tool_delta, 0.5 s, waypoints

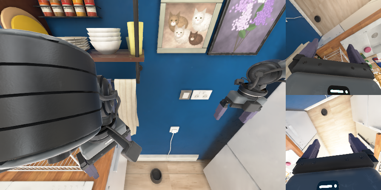R 381 314 291, -1 100 2, 99 2 -15, 94. L -88 301 130, 1 100 0, -71 1 -70, 94. Base. Camera 1581, 0 56 83, 100 0 0

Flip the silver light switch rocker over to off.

R498501501 L502501501500500500500 B504501502
